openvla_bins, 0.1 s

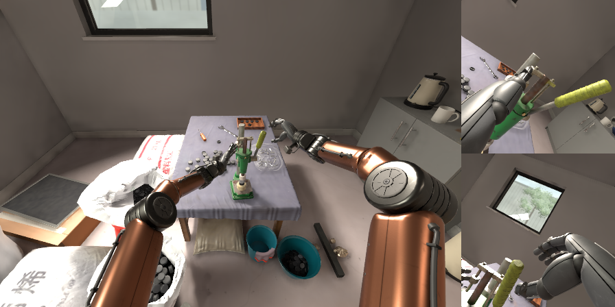R 171 -83 786, -54 17 82, -10 -98 14, 50, tips 12 8 105, 18 71 105, 3 71 105, -10 72 102. L 54 8 863, 99 -11 11, 15 56 -82, 24, tips 46 -87 62, 22 -120 82, 5 -127 88, -14 -122 82. Camera 881, 0 -79 -61

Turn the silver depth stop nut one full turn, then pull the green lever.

128 128 128 128 128 128 160 128 128 128 128 128 128 128 128 128 128 128 128 128 128 128 128 128 128 70 128 128 128 128 128 128 128 128 127 128 128 128
